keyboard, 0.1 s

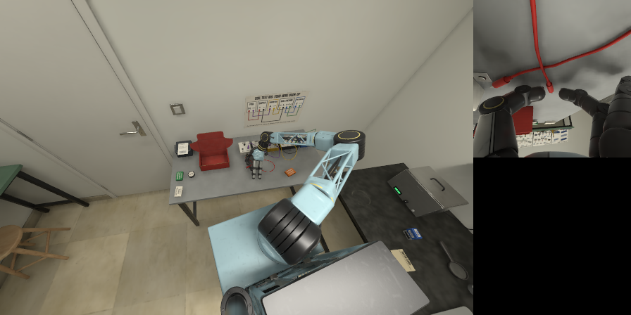R 91 1008 663, -44 85 -27, 37 -11 -92, 23, tips 0 -24 158, 30 123 159, 0 22 161, -30 125 157. Camera 1025, 0 80 60, 100 0 0

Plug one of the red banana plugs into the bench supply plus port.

> a1 r1 w1 q2
